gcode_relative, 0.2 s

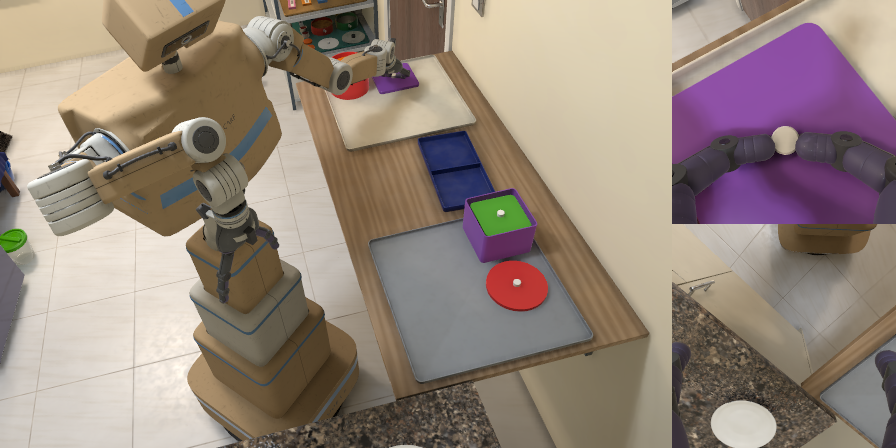R 352 -208 1242, 0 0 -100, 0 100 0, 126, tips 0 -74 146, 0 74 147. L 2 874 915, -18 57 -80, 95 31 0, 12, tips 0 15 129, 0 -13 130. Base. Camera 935 -612 2095, -44 51 -74, 81 58 -9

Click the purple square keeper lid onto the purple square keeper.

T2 G91 G1 X3.5 Y-1.4 Z12.4 A0.1 B0.1 C-0.5 S0.0
